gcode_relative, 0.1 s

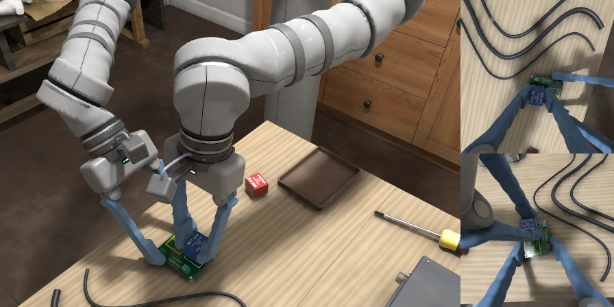R 712 -32 822, 20 57 -80, 95 -32 0, 53. L 719 14 842, 18 -5 -98, -32 -95 -1, 25. Camera 1064 187 1361, -70 -25 -67, -33 94 0

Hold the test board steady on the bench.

T1 G91 G1 X0.0 Y0.0 Z0.0 A0.0 B0.0 C0.0 S43.8
T2 G91 G1 X0.0 Y0.1 Z-2.6 A0.0 B0.0 C0.0 S0.2
